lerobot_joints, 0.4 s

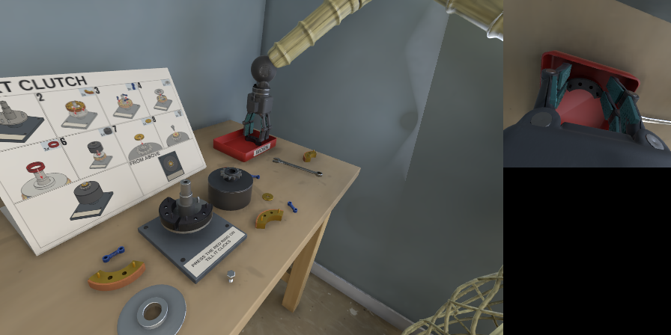R joints 149 56 -14 92 -51 -46 -50, 601 -748 38, 0 0 -100, -67 74 0, 63. Torso joints 668. Camera 804 76 375, -20 -84 -50, -98 18 10
{"j1.pos": 148.8, "j2.pos": 55.5, "j3.pos": -14.4, "j4.pos": 92.3, "j5.pos": -51.4, "j6.pos": -45.7, "j7.pos": -49.9, "grip.pos": 57, "t1.pos": 667.8}

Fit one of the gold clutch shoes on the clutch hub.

{"j1.pos": 148.8, "j2.pos": 55.6, "j3.pos": -14.4, "j4.pos": 92.2, "j5.pos": -51.3, "j6.pos": -46.0, "j7.pos": -50.1, "grip.pos": 57, "t1.pos": 667.8}
